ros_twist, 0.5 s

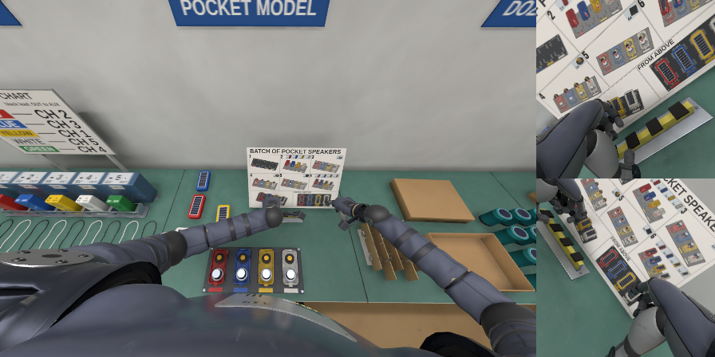R 492 -205 83, 0 0 -100, 84 55 0, 71, tips 15 -12 123, 16 105 124, 6 44 76, -10 40 66, -22 39 59. L 467 52 48, 0 0 -100, -98 -18 0, 23, tips 17 -20 106, 17 -74 107, 6 -44 74, -10 -40 66, -22 -39 60. Base. Camera 122 14 801, 57 11 -81, 20 -98 0

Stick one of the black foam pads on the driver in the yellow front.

right_twist: {linear: {x: 0.000, y: 0.000, z: 0.000}, angular: {x: 0.00, y: 0.00, z: 0.00}}
right_gripper: {position: 0.072}
right_thumb: {thumb_x: 0.000, thumb_y: 0.000, thumb_z: 0.000}
right_index: {index_x: 0.000, index_y: 0.000, index_z: 0.000}
right_middle: {middle_x: 0.000, middle_y: 0.000, middle_z: 0.000}
right_ring: {ring_x: 0.000, ring_y: 0.000, ring_z: 0.000}
right_little: {little_x: 0.000, little_y: 0.000, little_z: 0.000}
left_twist: {linear: {x: 0.001, y: 0.000, z: -0.022}, angular: {x: 0.00, y: -0.02, z: 0.02}}
left_gripper: {position: 0.016}
left_thumb: {thumb_x: 0.000, thumb_y: -0.010, thumb_z: 0.000}
left_index: {index_x: 0.000, index_y: 0.010, index_z: 0.000}
left_middle: {middle_x: 0.000, middle_y: 0.000, middle_z: 0.000}
left_ring: {ring_x: 0.000, ring_y: 0.000, ring_z: 0.000}
left_little: {little_x: 0.000, little_y: 0.000, little_z: 0.000}
cmd_vel: {linear: {x: 0.000, y: 0.000}, angular: {z: 0.000}}
